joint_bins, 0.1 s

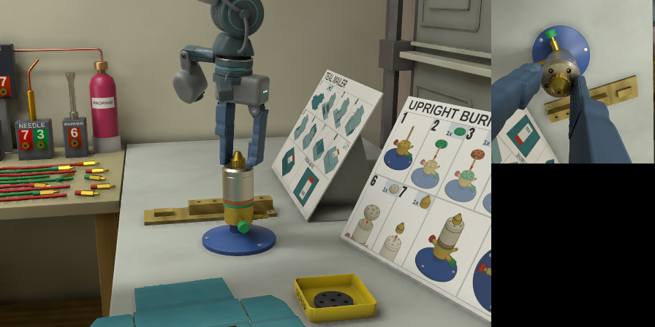R joints 13 45 88 4 50 -48, 625 -123 157, -4 7 -100, -53 84 8, 38. Torso joints 229. Base. Camera 97 -1012 427, 52 82 -26, 84 -54 -1

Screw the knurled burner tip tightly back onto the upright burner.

128 128 128 126 129 90 109 128 128 128 128
